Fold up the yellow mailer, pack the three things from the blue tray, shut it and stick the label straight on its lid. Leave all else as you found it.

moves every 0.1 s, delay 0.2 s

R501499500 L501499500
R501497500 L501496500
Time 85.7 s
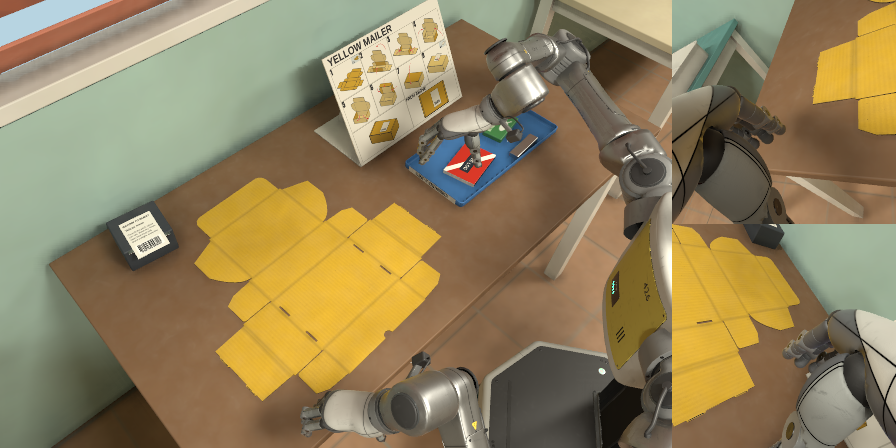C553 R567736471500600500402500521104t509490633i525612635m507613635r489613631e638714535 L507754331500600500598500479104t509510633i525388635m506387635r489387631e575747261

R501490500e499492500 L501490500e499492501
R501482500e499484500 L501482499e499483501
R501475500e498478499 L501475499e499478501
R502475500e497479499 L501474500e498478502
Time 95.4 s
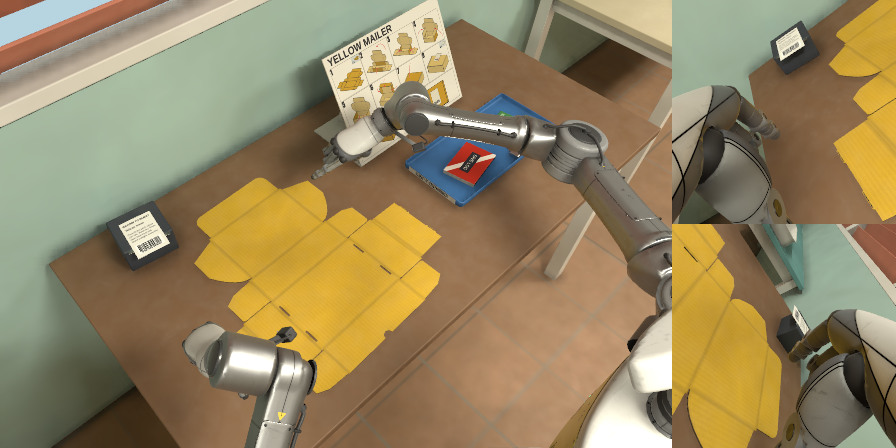C553 R505747476463591521421481442074t509490633i517612634m507547580r489543572e625711454 L454736351500600500571500430072t509510633i517389635m506453580r489457571e473730255

R515500495491499494500e496499499
R510498497493499496500e495497499 Le500501502
R506499498
R503500499499500499500
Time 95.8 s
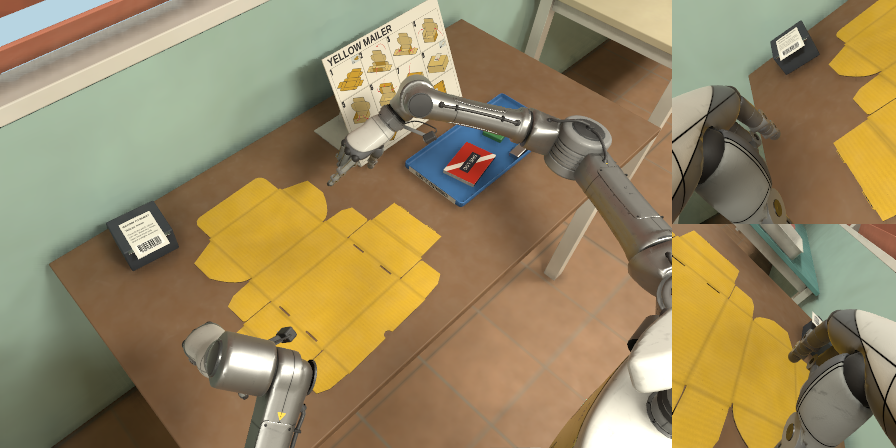C553 R514748473474597502419480444074t509490633i517612634m507547580r489543572e626708454 L454736351500600500571500430072t509510633i517389635m506453580r489457571e474729255

hold
hold
hold
hold
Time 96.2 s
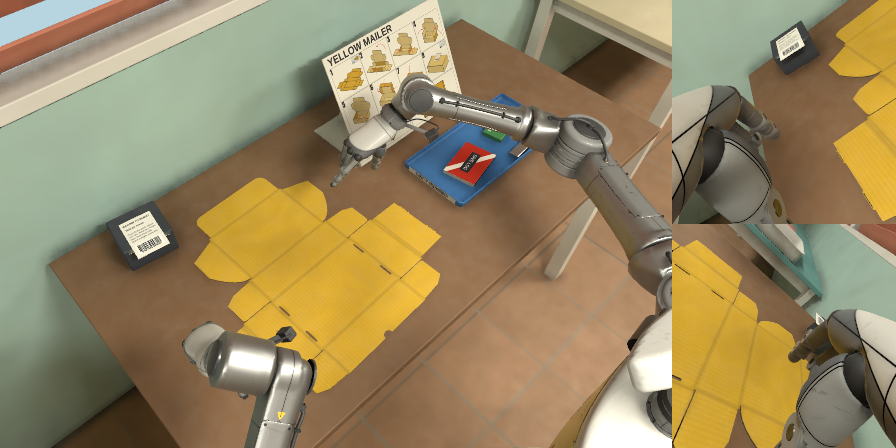C553 R515748472476597500419480444074t509490633i517612634m507547580r489543572e626708454 L454736351500600500571500430072t509510633i517389635m506453580r489457571e473730255

hold
R502498499
hold
hold
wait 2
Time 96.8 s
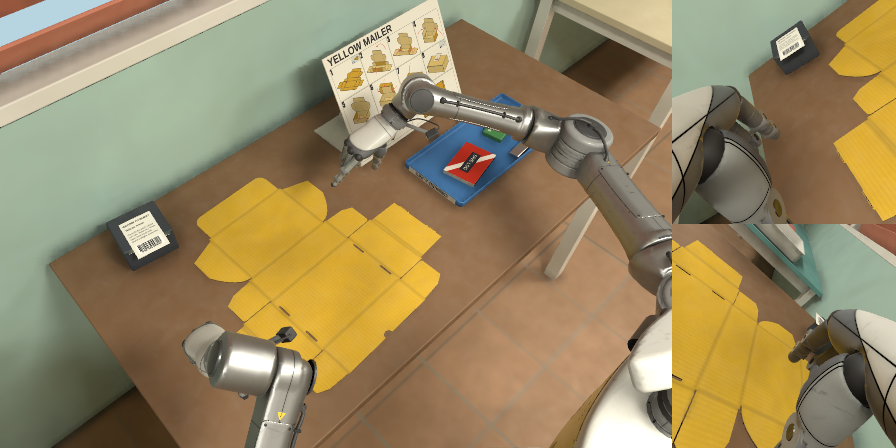C553 R515748472476597500419480444074t509490633i517612634m507547580r489543572e626708454 L454736351500600500571500430072t509510633i517389635m506453580r489457571e473730255

R501506499t500503501i499493502 L500504509501507501500t500497501i499501501
R501512499t501507501i499490502 L499509519502515502500t501493501i499505501
R501516499t502510500i500487501 L498512524503518502500t502490501i500508501
R501515500t502511500i500488500 L497511524504518503500t502489500i500510500
R502515499t501509499i500490497 L498511523504518503500t502491500i500511500
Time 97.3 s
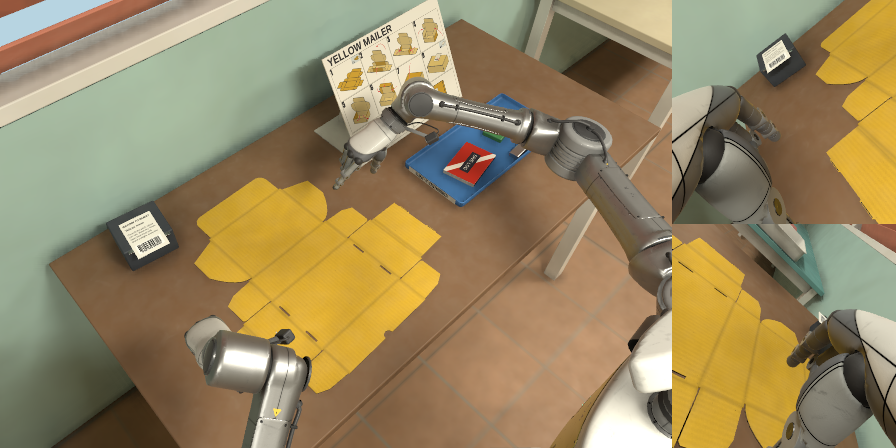C553 R515751472476597500419480444065t509495634i516604636m507547580r489543572e626710454 L454739356499600501561502421066t509505634i516393635m506453580r489457571e474732257

R502514499500500500500t502509498i500491494 L498511523503518503500t502491498i500510497
R502514499t502510494i500491491 L498511524503519502500t502491495i500510494
R501513500t502510492i500490491 L498511524504519502500t503490492i500510491
R500512499t503510491i501490494 L498512523504518503500t503490490i500509491
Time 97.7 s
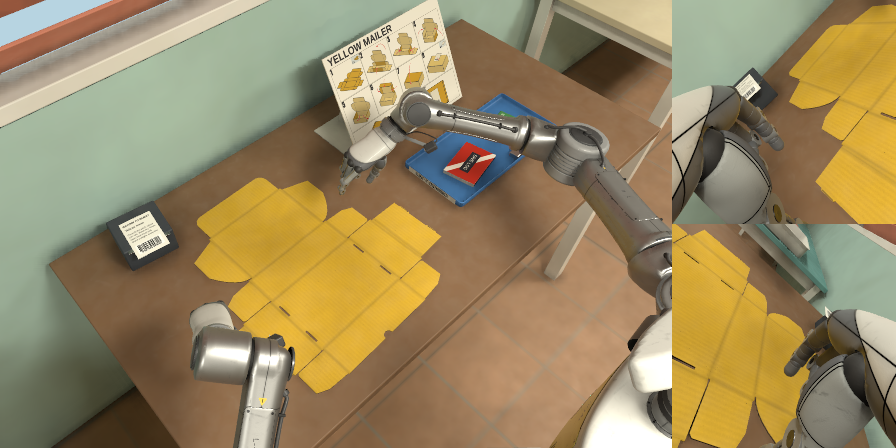C553 R515759472476597500419480444042t512509632i516588630m507547580r489543572e626714454 L452745368496600506535507407043t512491632i516409633m506453580r489457571e474736263

R500512498t502510494i501490497 L497512523504518503500t502490493i500509494
R501512499t502509496i501491499 L498511524504518502500t502491496i501510497
R502511500500500499500t501507499 L498511524503518502500t501493499i501510499
R501510499 L498511523503518503500i501506500
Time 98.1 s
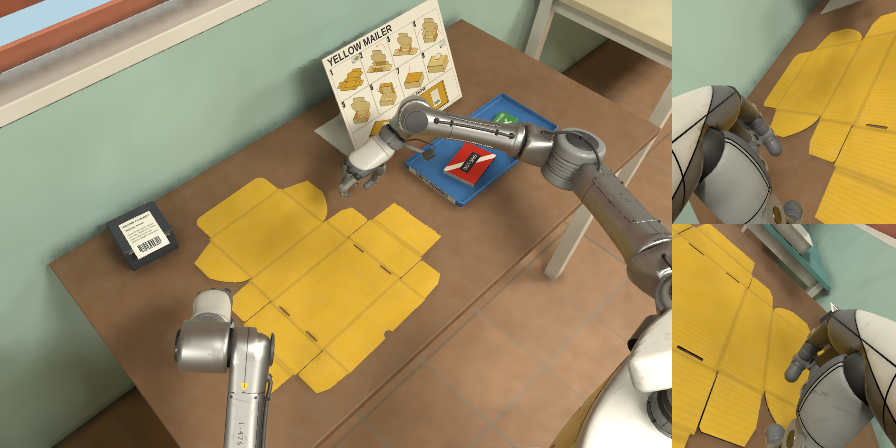C553 R515765472476597500419480444023t515522623i517576624m507547580r489543572e626717453 L451750378496599512509512401025t515478623i517421624m506453580r489457571e474739269

R501510499t501504500 L497511523504518503500t500497500i500503500
R501510499501500500500t500501500e494503499 L497511522503518502500t501497500i500501500
R501509499t500502499i501492498m500500499r500501498 L497511523503518502500t499502499i500503499
R501508499t500501500i500499500m500500501r500500499 L497512524503518503500t500495498i502510497m500500498r500500498
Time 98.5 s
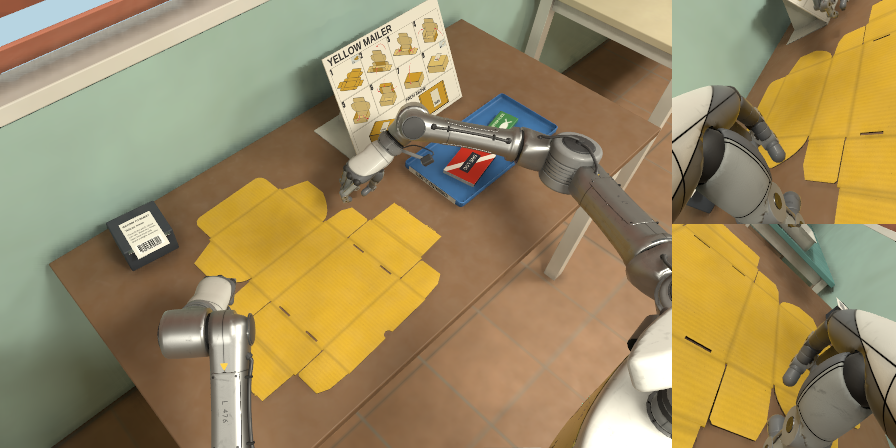C553 R515769472477597500419481444017t516527622i518573623m507547580r489543572e625719453 L449755388497598517482516403017t516474623i517427624m506453580r489457571e474739279

R501509499500500499500t500503499i500498499m500501500 L497513524503518503500t500499500i500501500m500499500r501500500
R501510499t500502500i499503501r500500501 L498517523503517503500t501492499i501504499m500500499r500500499
R501509499 L498522521502516503500t500499501i499495502m500500502r500500501
R501509499501500500500m500500501 L499527516501513503500i499497501
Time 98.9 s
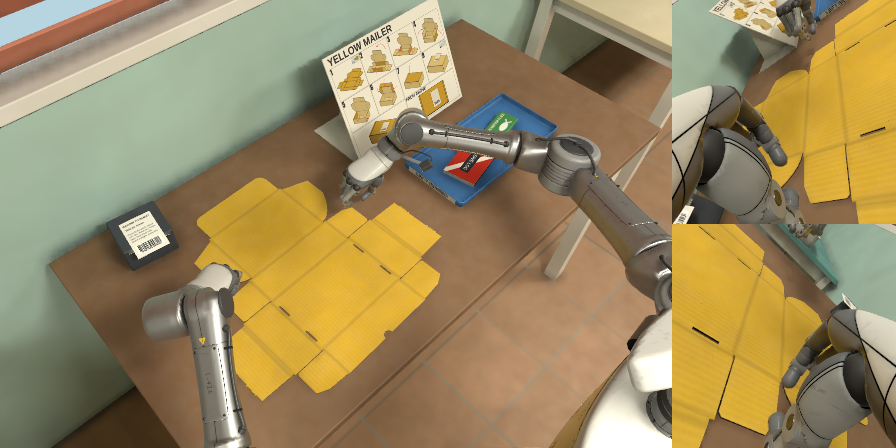C553 R515773472478597501419482444014t516528622i518571623m507547580r489543571e625720453 L448761397498598521459519411013t516472622i518432623m507453579r489457570e475739289

R501508499 L500529511500508502500r500500501
R501508498501500499500 L500531505499503502500
R501507498 L501529501
R501505499 L501518499
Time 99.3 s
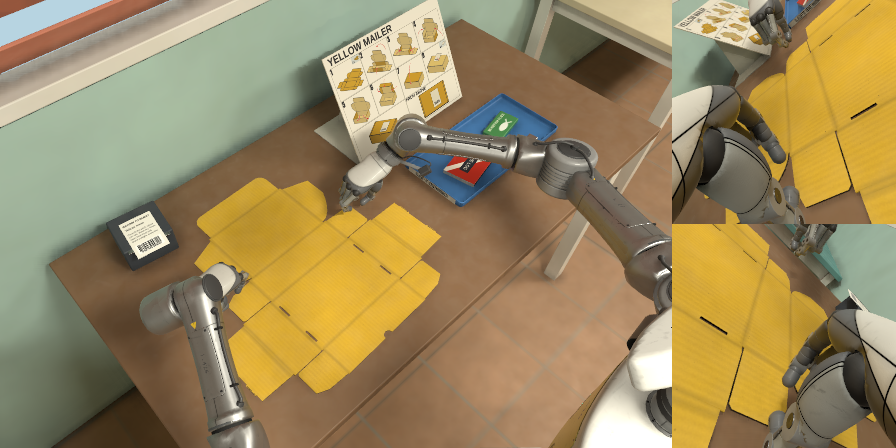C553 R515778472478598501419483444014t516529622i518572624m507547580r489544571e624723452 L447774404499598522445518419013t516470622i518428624m507453580r489457571e478740302

L501506499
L501499499
hold
R500500498 L501500499
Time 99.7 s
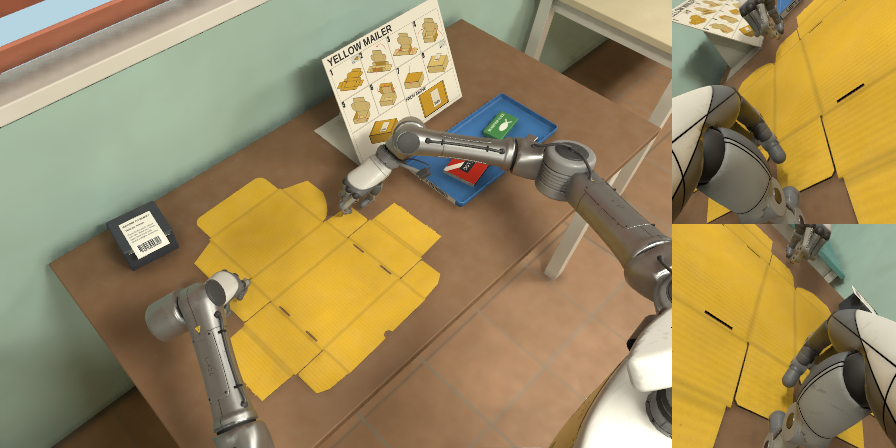C553 R515779472479598502419483444014t516529622i518572624m507547580r489544571e624724452 L447779404498598522445517418013t516470622i518428624m507453580r489457571e479743302

R501508497 L503508500
R502515496500501500500 L507515502
R500512496 L508512503499500500500
R497504495 L506504503
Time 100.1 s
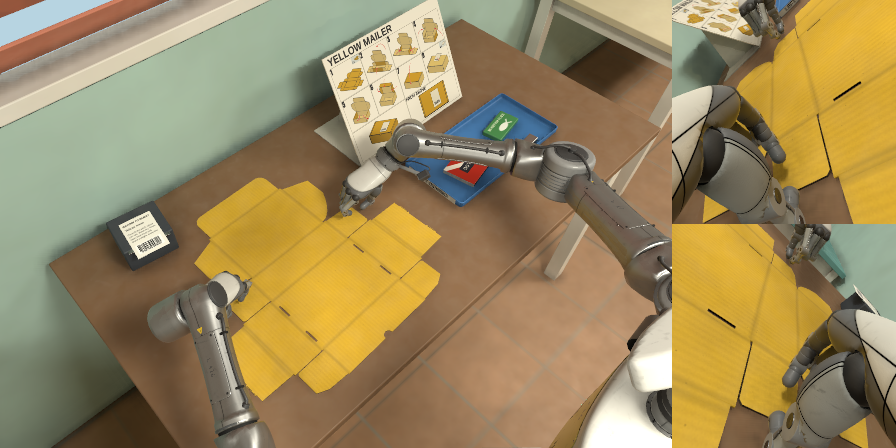C553 R515782472479598502419483444014t516529622i518572624m507547580r489544571e624724452 L448782404498598522445517418013t516470622i518428624m507453580r489457571e479743302

R497501495 L505501502
R498500496t500500501 L503500502
R498496497500500501500 L503496502501500500500
R498491497499500503500t500502501 L503491502502500499500
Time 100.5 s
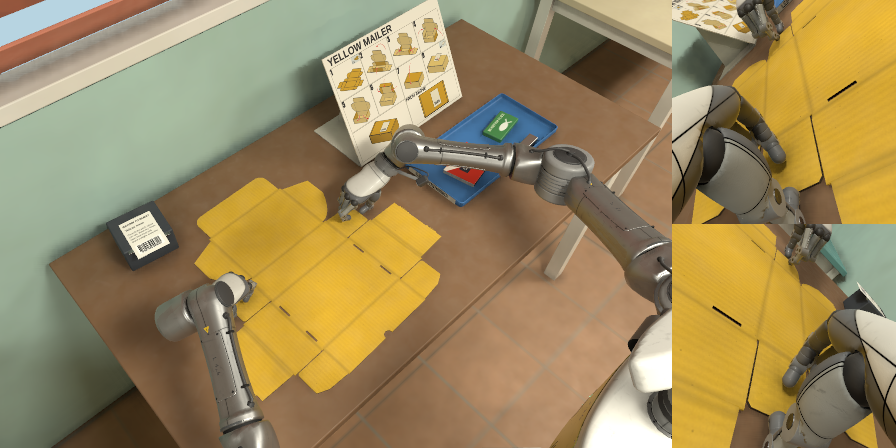C553 R514783470479598502418484445015t516528622i518572624m507547580r489544571e623726451 L450784406498598521445516418015t516472622i518428624m507453580r489457571e480745303

R498486497498499504500e499497500 L503486501504501498500
R499483496497499504500t501504500e499496500 L504483501505501497500t501496499
R498481494497499505500t501506499e500498500 L506481502505501497500
R496480493497499506500 L507480504505501497500t501493499
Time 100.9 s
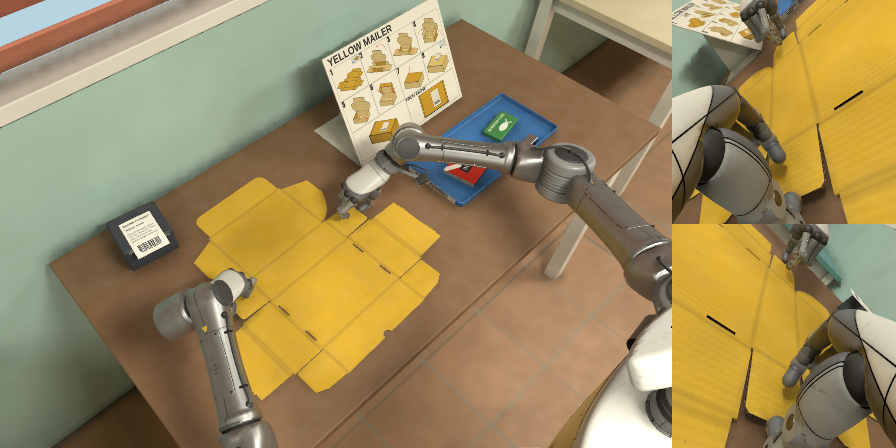C553 R513779470475597500419479445018t515525624i518572624m507547580r489544571e624725452 L450779407500597525445521419018t515475623i518428624m507453580r489457571e480745302

R493478491496499506500t502509498 L509479507506501496500t501492498
R491478489495499507500t502510497 L511480509507501495500t502490498
R488481486495499508500t502511497 L513482511508501495500t502489498
R490485488495499507500t502509498 L512485510507501495500t502491498
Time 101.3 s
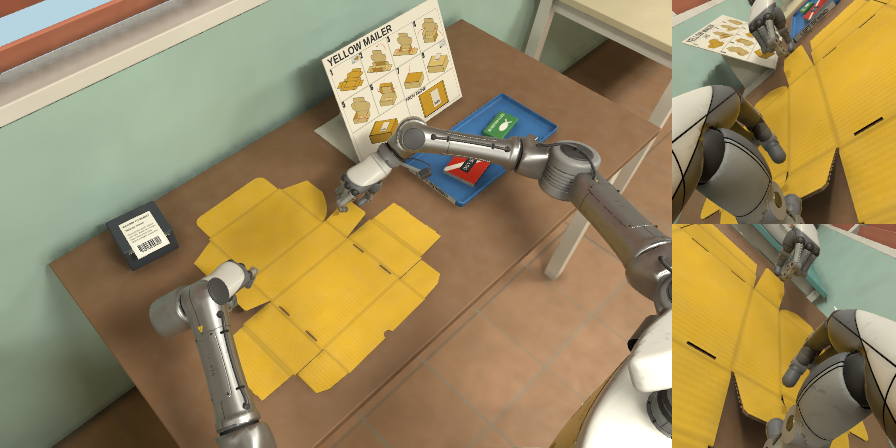C553 R511771467467594495422470445017t516526623i518572624m507547580r489544571e626724452 L453771409505594533445530422017t516474622i518428624m507453580r489457571e479744302

R500491498497499504500 L502491500t501493499
R512498511 L489498488
R518510517t500501500e505504500 L483510481500500500500
R517522514500500500500t499497501 L486522483t499503501
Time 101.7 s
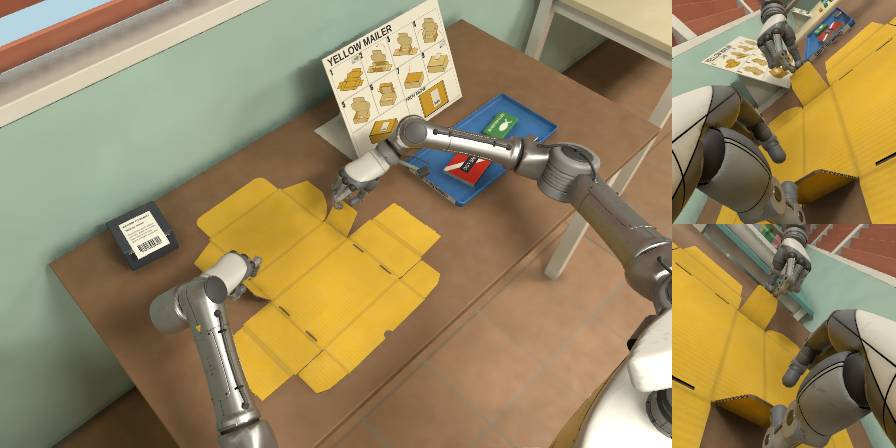C553 R510767467462592490425463446009t517535621i518572624m507547580r489544571e627726452 L453767410509592538445537425008t517465621i518428624m507453580r489457571e479744301

R510530509t499495501 L491531489t499505502
R505531503t499495501 L496531495t499505502
R502519500 L499520498t499503501
L501506499
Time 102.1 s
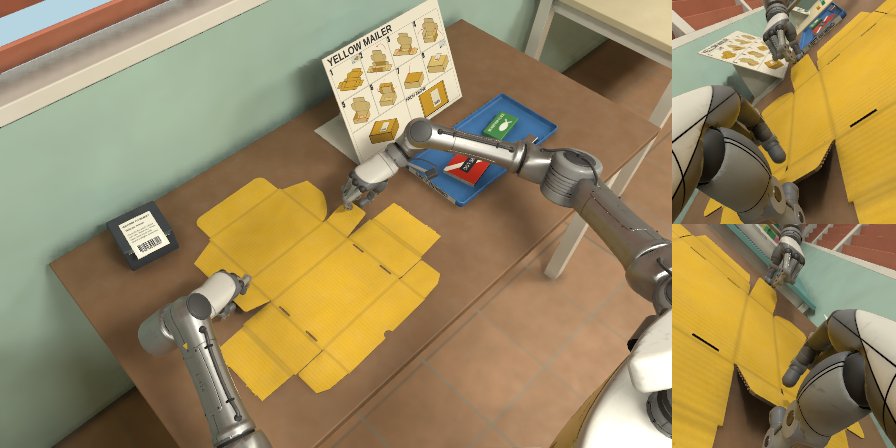C553 R515778471462592490425463446013t516531622i518572624m507547580r489544571e628731451 L449779405510592538445537425012t516469622i518428624m507453580r489457571e481748300

R501499498501500500500
hold
hold
hold
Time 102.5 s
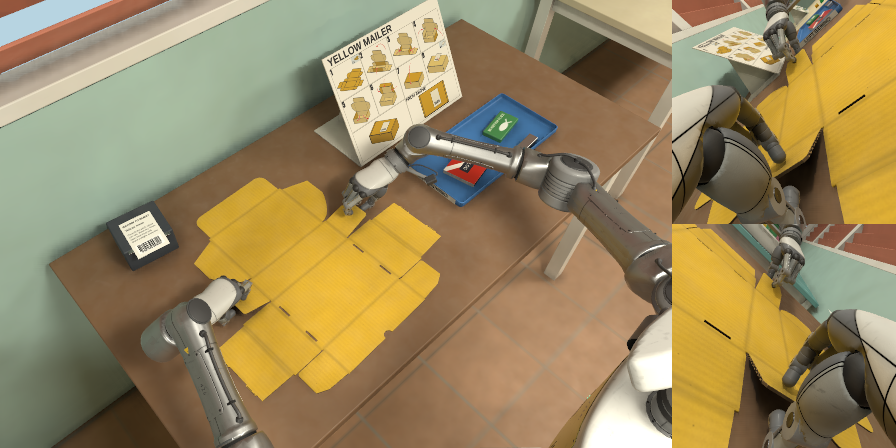C553 R515780471462592491425463445014t516530622i518572624m507547580r489544571e628732451 L449780405510592538445537425013t516470623i518428624m507453580r489457571e481749300

hold
L502497499
hold
hold
hold
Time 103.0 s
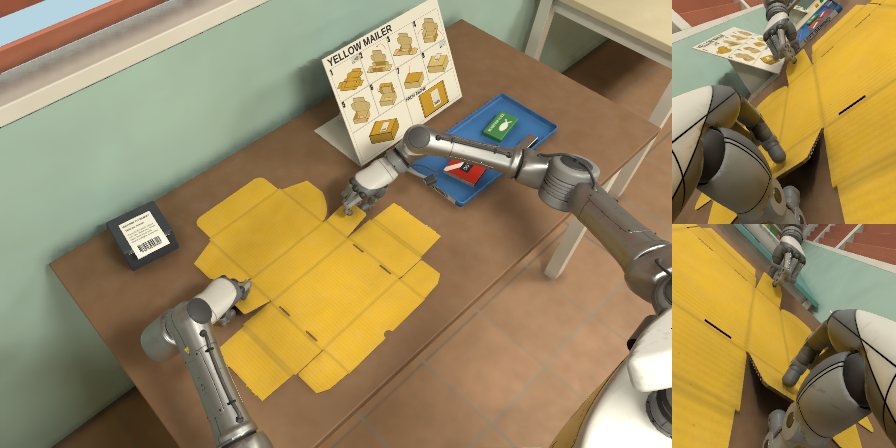C553 R515780471462592491425463445014t516530622i518572624m507547580r489544571e628732451 L449780405509592538445536425013t516470623i518428624m507453580r489457571e481749300

R494497494 L507498505e500497505
R488493488 L512495511501500500500
R487483486499499501500 L514485513502500499500
R488475486498499503500 L515476513503500498500
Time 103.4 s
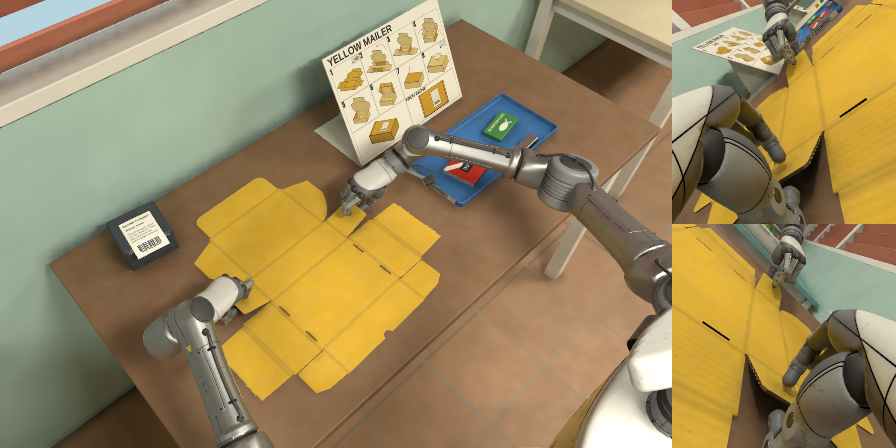C553 R512779469462592491425463445014t516530622i518572624m507547580r489544571e626732451 L451779407510592538446537425013t516470623i518428624m507453580r489457571e481748300

R484474481497499505500e490494499 L519474516504501498500
R479478476497499506500 L524478521506501497500
R475488472496499506500 L527487525506501496500t500500499
R473498470496499506500 L529497527506501496500
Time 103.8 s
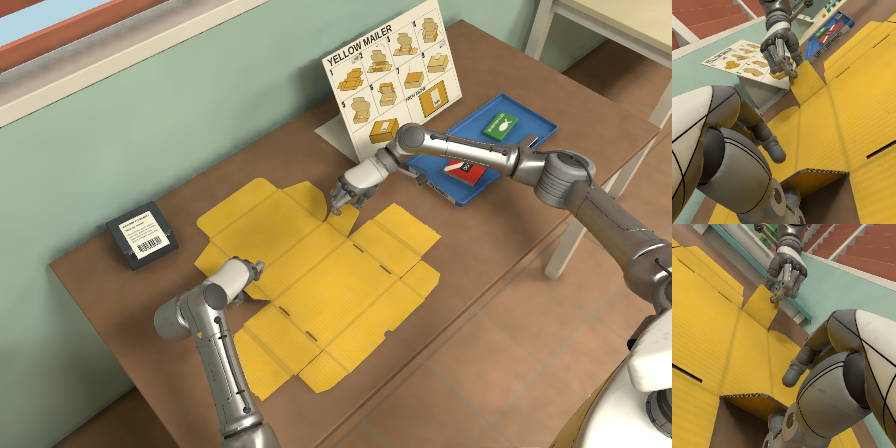C553 R507771463458590487427458446015t516529622i518572624m507547580r489544571e625729451 L458771413512590542446541427014t516471623i518428624m507453580r489457571e481748302

R474510472495499507500 L527509526508501495500
R478518475494499509500 L525518523510501494500
R484524481495499508500e483528484 L519525517508501495500
R490525487497500506500e487523486 L514524511506501497500t500499500
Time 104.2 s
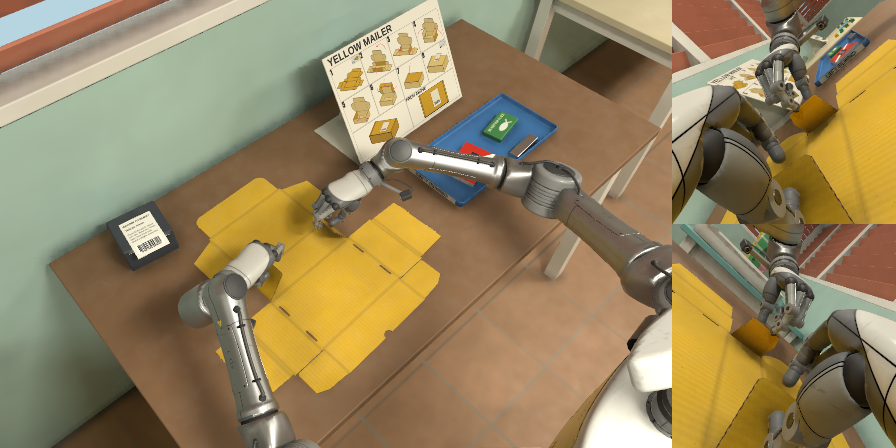C553 R495771451450585481432448447015t516529622i518572624m507547580r489544571e618734448 L469771425519584550448552432015t516472622i518428624m507453580r489457571e485752308

R495515493498500504500e490513490 L507515504t500499500
R499502497500500501500 L503502500
R499483498503501494500 L501483500494499503500t500499500
R499463500507502488500 L500463500488498507500
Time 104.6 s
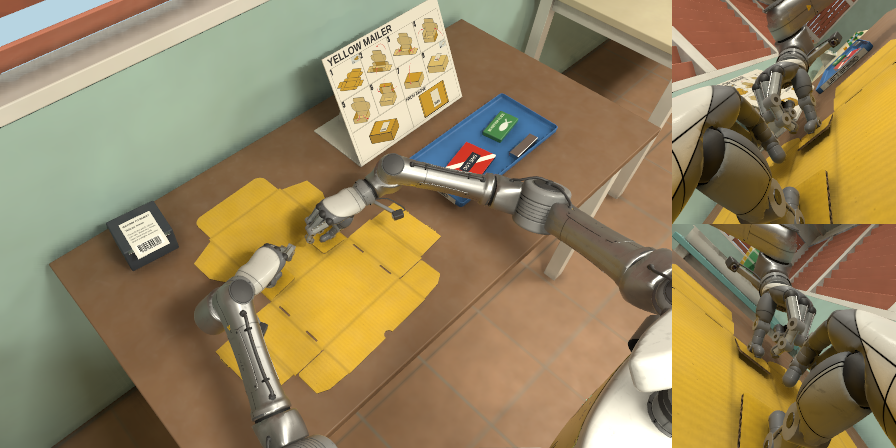C553 R491778447444580477437442449014t516529622i518572624m507547580r489544571e614742443 L474778429522580556449558437014t516471622i518428624m507453580r489457571e491757312

R504453503510503486500 L497454496486497509500
R510460504510503486500 L496460490486497509500
R522471500508501487500e508458511 L500472478487499508500e483473492
R533481495505500489500e521466512 L506482467489501505500
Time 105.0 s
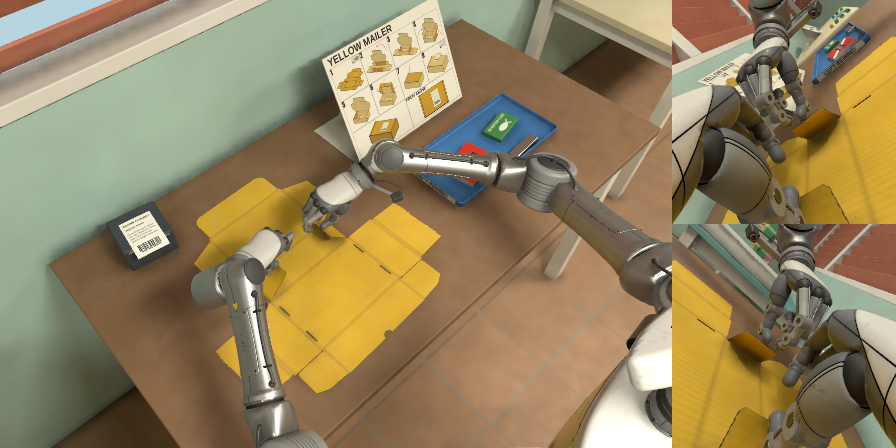C553 R492765448458590488427458446014t516529622i518572624m507547580r489544571e614728448 L472765428512590543446542427013t516470622i518428624m507453580r489457571e486749312

R544490488502499491500 L512490456491502502500
R550496483500497494500 L517496451494502500500
R552499481499496495500 L519499448495503499500
R552500481499497495500 L520500448495504499500
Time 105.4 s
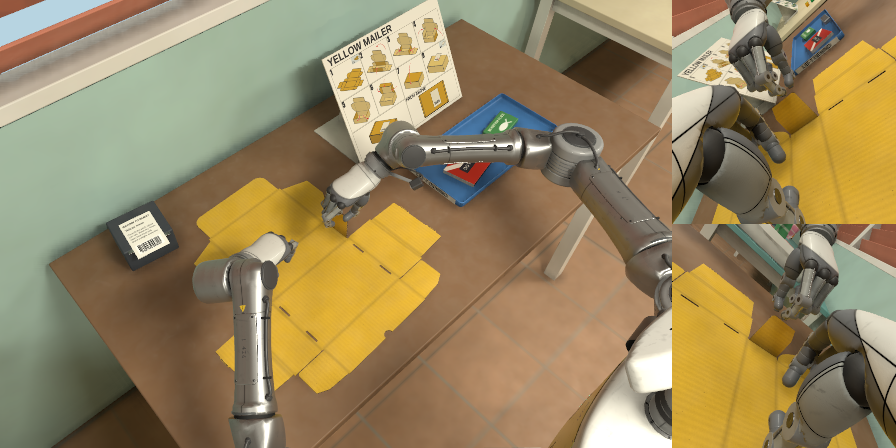C553 R510759444472596493422473443014t516529622i518572624m507547580r489544571e629713454 L476759410506596528443527422013t516470622i518428624m507453580r489457571e478744298

R551500481499497495500e540490504 L519500449495504498500
R551500481498496495500e538489502 L519500449495503498500
R551501481498496495500 L519501449495503498500
R550503481498497495500 L518503450495504498500
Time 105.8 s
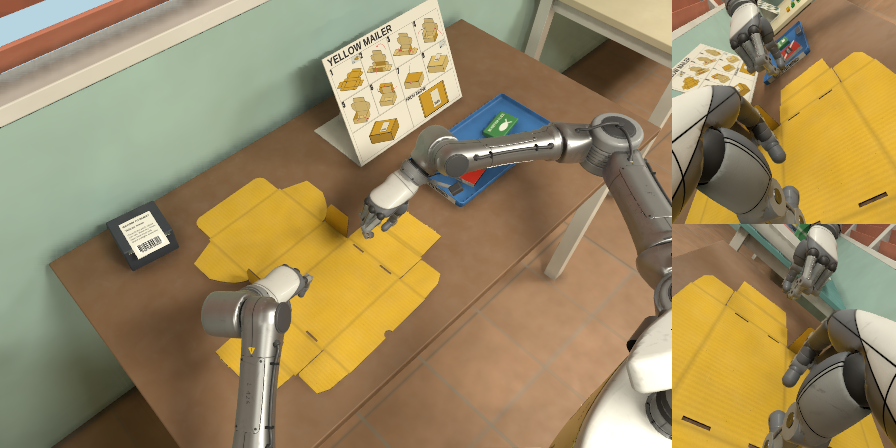C553 R531759437478597492423478440014t516529622i518572624m507547580r489544571e647708456 L484759389508597522440522423013t516470622i518428624m507453580r489457571e476746280

R547509484499497494500 L516509452495504498500
R542515487499497495500 L513515458495503499500
R532525492500498496500 L508525469496502499500
R521533497500498497500e509508499 L502533479496501500500
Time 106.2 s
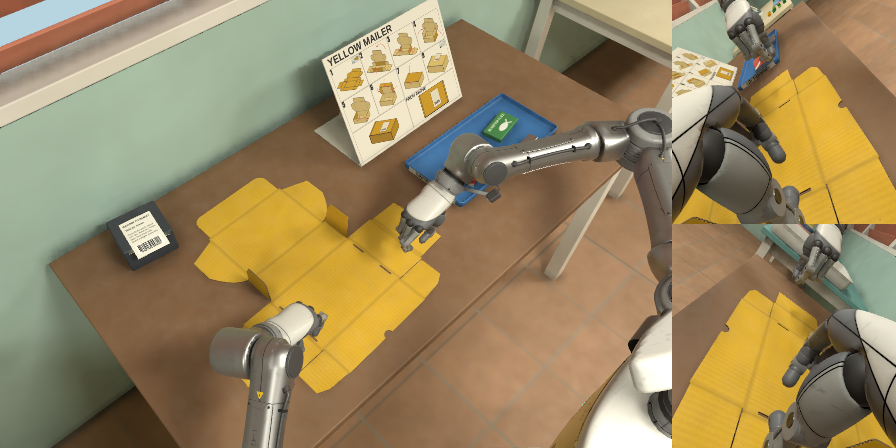C553 R549762431484598490424482438014t516529622i518572624m507547580r489544571e659706455 L490762371509598516438518424013t516470622i518428624m507453580r489457571e477746267

R512538502500499497500e500513500 L498538487e505507493
R506535503501499498500 L496536493498500501500e507512494
R504522502 L498522496
L500507498
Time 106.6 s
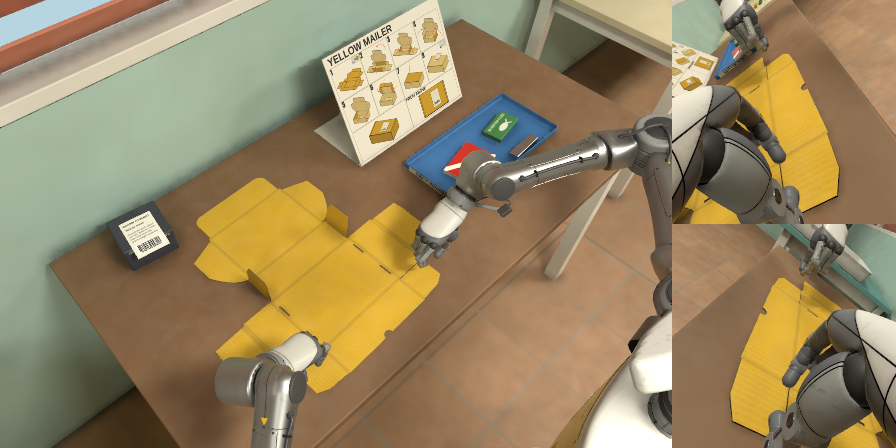C553 R557777430489599490424485436014t516529622i518572624m507547580r489544571e665710454 L490778363509599511437514424013t516470622i518428624m507453580r489457571e481751257

R501499499 L501499499
hold
hold
hold
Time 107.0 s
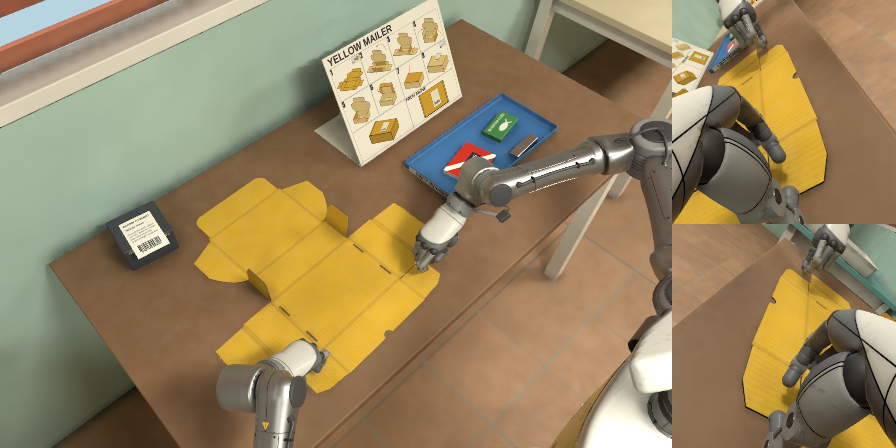C553 R557779430489599491425486436014t516529622i518572624m507547580r489544571e665711454 L490780363509599511437514424013t516470622i518428624m507453580r489457571e481752256

hold
R500499500
hold
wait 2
R500508498 L502508500
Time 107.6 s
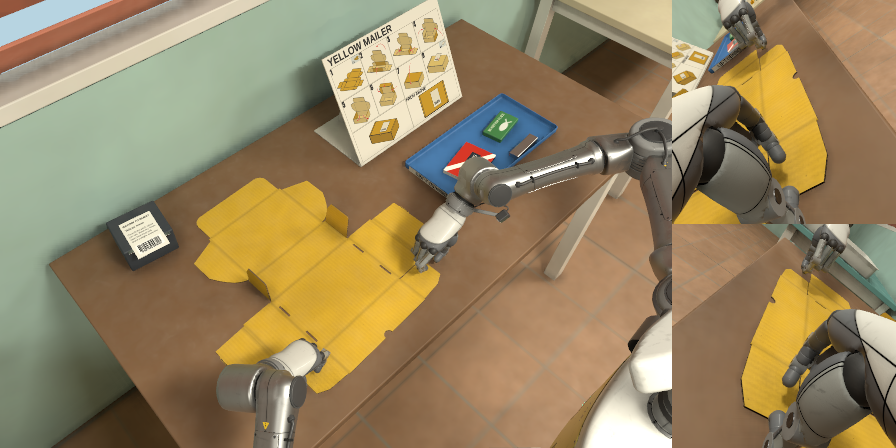C553 R557779431489599491425486436014t516529622i518572624m507547580r489544571e665711454 L490780363509599511437514424013t516470622i518428624m507453580r489457571e481752256

R499515496500500499500 L503515501500501500500
R497513495 L504512503
R496504495 L505504504
R498500496 L505500503
